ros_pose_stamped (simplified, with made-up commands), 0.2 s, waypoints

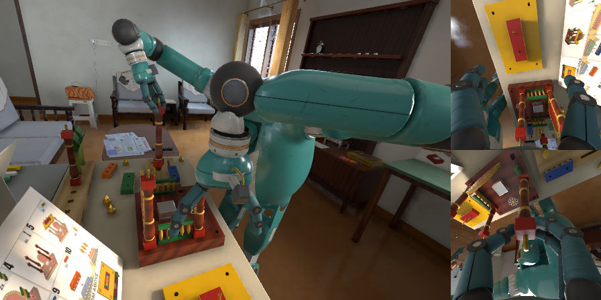R 340 -190 371, -28 29 -92, -71 -70 0, 26, tips 0 -23 145, 12 21 146, -12 21 146. L 461 260 273, 1 0 -100, 86 -51 1, 126, tips 0 74 145, 12 -73 147, -12 -73 147. Base. Camera 673 456 539, -67 -63 -38, -72 69 12
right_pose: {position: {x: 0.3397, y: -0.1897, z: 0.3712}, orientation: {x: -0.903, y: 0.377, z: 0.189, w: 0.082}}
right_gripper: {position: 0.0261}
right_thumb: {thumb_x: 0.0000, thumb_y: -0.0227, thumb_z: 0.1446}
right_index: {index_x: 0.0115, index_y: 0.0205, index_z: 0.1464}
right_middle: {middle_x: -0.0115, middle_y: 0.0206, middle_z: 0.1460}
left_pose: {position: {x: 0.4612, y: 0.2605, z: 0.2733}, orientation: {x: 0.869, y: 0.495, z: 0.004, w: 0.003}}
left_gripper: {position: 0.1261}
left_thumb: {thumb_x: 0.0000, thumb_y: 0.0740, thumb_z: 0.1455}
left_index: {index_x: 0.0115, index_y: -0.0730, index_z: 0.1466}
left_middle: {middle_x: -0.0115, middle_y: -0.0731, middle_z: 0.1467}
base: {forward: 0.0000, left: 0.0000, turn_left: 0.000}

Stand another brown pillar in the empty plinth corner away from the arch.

right_pose: {position: {x: 0.2996, y: -0.1586, z: 0.3735}, orientation: {x: -0.933, y: 0.292, z: 0.200, w: 0.065}}
right_gripper: {position: 0.0112}
right_thumb: {thumb_x: 0.0000, thumb_y: -0.0009, thumb_z: 0.1357}
right_index: {index_x: 0.0115, index_y: 0.0027, index_z: 0.1403}
right_middle: {middle_x: -0.0115, middle_y: 0.0036, middle_z: 0.1398}
left_pose: {position: {x: 0.4613, y: 0.2609, z: 0.2726}, orientation: {x: 0.869, y: 0.495, z: 0.004, w: 0.003}}
left_thumb: {thumb_x: 0.0000, thumb_y: 0.0731, thumb_z: 0.1455}
left_index: {index_x: 0.0115, index_y: -0.0727, index_z: 0.1467}
left_middle: {middle_x: -0.0115, middle_y: -0.0726, middle_z: 0.1469}
base: {forward: 0.0000, left: -0.0001, turn_left: 0.000}
